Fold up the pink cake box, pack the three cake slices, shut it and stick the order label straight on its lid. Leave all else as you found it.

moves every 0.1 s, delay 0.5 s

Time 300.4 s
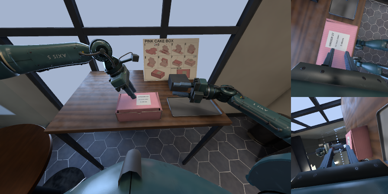C541 R533569345403507523507600498040e623568266 L485569336542590507508504400037e399521291 E494542

L507506496500500500460e503497501
L514511491500500500460
L517513488500500500460
L517514488500500500460
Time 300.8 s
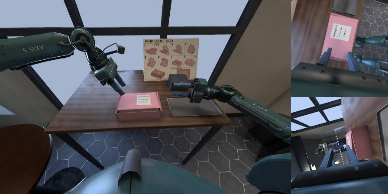C541 R533569345403507523507600498040e623568266 L476564337542590507508504400050e394520286 E494542

L517514489
L516514490
L514514490
L512514491
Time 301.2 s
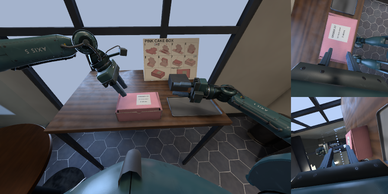C541 R533569345403507523507600498040e623568266 L479566335542591507508504400040e395519287 E494542

L507516494
L503517498
L501516499
L500514500
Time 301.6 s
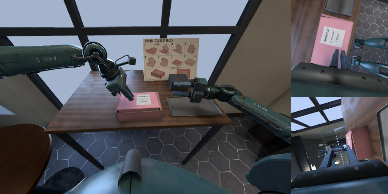C541 R533569345403507523507600498040e623568266 L485571330542591507508504400008e397520289 E494542

L499514500
L499513500
L499508500
hold
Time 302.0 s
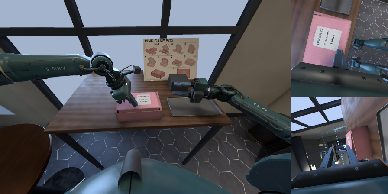C541 R533569345403507523507600498040e623568267 L490579327542591507508504400000e399523291 E494542

L500503500
L500501500
L500498500
L499495500
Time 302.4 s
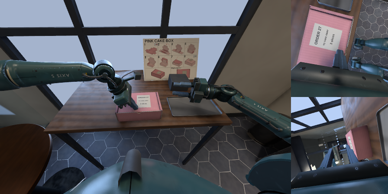C541 R533569345403507523507600498040e623568267 L490584327542590507508504400000e399525291 E494542

L500492501
L499490501
L494482503e497491496
L486473507e493487492
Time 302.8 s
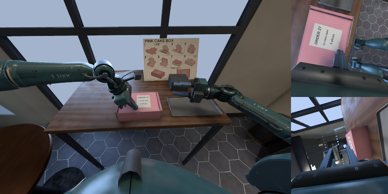C541 R533569345403507523507600498040e623568267 L490584327542590507508504400000e399525291 E494542

L477470510
L469471513
L467475514
L471479513
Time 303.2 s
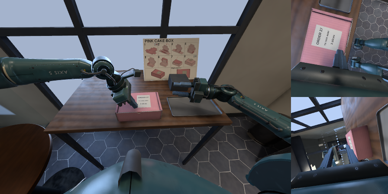C541 R533569345403507523507600498040e623568266 L489581327542591506508503400000e399524291 E494542

L484488507
hold
L500500501
hold
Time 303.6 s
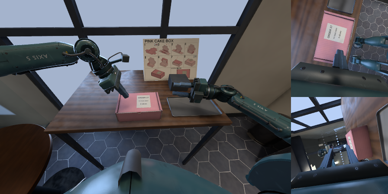C541 R533569345403507523507600498040e623568266 L478568332542590507508504400000e394520286 E494542

L500501500500500500540
L500501499500500500540
L500500500500500500540
L500500500500500500540
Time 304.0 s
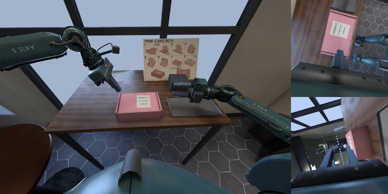C541 R533569345403507523507600498040e623568266 L472563335542590507508504400000e391520283 E494542

L501500500500500500540
L500500500500500500536
L500500500
hold
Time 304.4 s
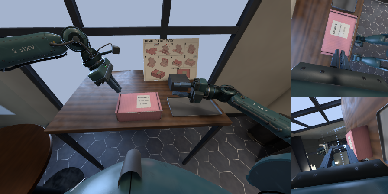C541 R533569345403507523507600498040e623568266 L472564335542590507508504400011e391520283 E494542

hold
hold
hold
hold
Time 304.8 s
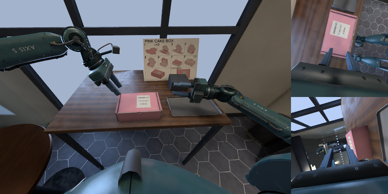C541 R533569345403507523507600498040e623568266 L472564335542591507508504400042e391520283 E494542

hold
hold
hold
hold
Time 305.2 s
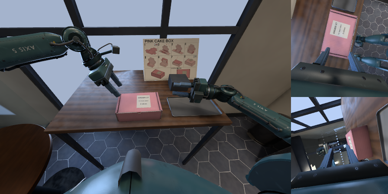C541 R533569345403507523507600498040e623568266 L472564335542590507508504400060e391520283 E494542

hold
hold
hold
hold
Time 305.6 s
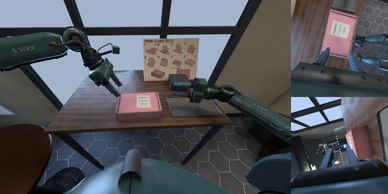C541 R533569345403507523507600498040e623568266 L472564335542590507508504400060e391520283 E494542

hold
hold
hold
hold
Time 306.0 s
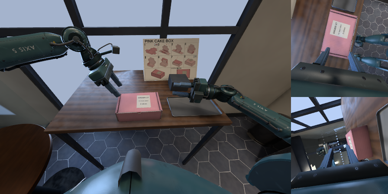C541 R533569345403507523507600498040e623568266 L472564335542590507508504400060e391520283 E494542

done
